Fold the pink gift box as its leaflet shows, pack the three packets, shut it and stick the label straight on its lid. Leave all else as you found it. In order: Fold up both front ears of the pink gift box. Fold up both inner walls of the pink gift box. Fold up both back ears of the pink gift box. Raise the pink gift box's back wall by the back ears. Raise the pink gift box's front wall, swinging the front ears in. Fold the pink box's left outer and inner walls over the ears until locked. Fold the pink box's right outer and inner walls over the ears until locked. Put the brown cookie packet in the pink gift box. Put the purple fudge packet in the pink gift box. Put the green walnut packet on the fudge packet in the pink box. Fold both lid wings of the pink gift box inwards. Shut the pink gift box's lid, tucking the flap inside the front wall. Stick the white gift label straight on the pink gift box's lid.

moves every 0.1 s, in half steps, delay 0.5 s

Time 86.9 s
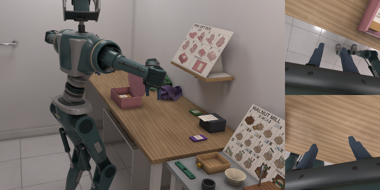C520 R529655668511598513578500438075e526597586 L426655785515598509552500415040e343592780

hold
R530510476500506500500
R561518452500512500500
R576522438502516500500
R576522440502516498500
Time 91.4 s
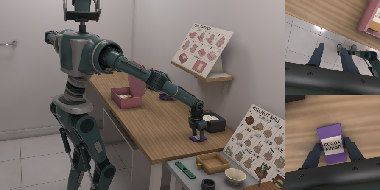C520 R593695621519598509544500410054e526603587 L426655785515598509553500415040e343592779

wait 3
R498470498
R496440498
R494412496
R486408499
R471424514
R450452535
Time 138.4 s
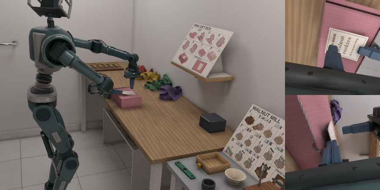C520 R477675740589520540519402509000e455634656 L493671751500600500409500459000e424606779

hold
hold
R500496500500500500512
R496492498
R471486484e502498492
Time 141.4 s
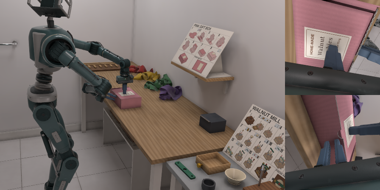C520 R465685734583542537539409517012e453637652 L479676745502600501409503459000e419609789

R481484489 L488478503e499484512
R462470474500500500508 L483446515498500504512e494470528
R473460456498500502500 L477434543e481464551
R503458446498500504510 L466446562498498502521
R524456441498500506500 L461456574
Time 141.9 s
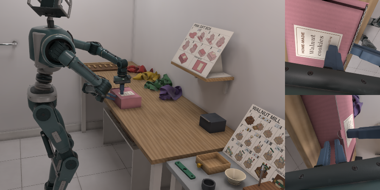C520 R465685734583542537539409517012e453637652 L476676743502600501409502459000e419609790

R526454439498500506507e524454437 L461458576500500502513
R524454439498500504500e520452437 L461456576
R524456441498502504507e514454435 L461456574500500500510
R524456441498502506500e506454432 L461458574
R521458443498500504500e502454432 L464460570
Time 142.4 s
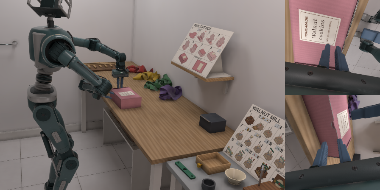C520 R461676725582544537540410518026e456632642 L470664753500600500409500459021e412602803

R512474465498500502500 L477476543
L491492515
hold
R502502500500500500500
hold
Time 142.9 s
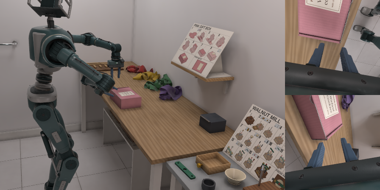C520 R468662708579549536545413520040e460620624 L458652774501600500409501459040e397596818

hold
hold
hold
hold
hold
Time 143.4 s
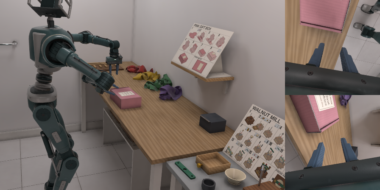C520 R469661706579550535546413520040e460618622 L457651776500600500409500459040e396595819

R502502500
hold
hold
hold
hold
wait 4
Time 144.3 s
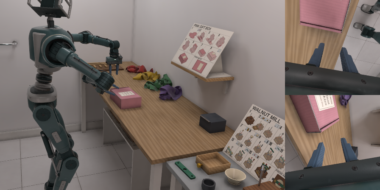C520 R469662706579550535546413520040e460618622 L457651776500600500409500459040e396595819

hold
hold
hold
hold
hold
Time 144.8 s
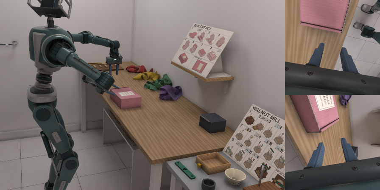C520 R469662706579550535546413520040e460618622 L457651776500600500409500459040e396595819

done
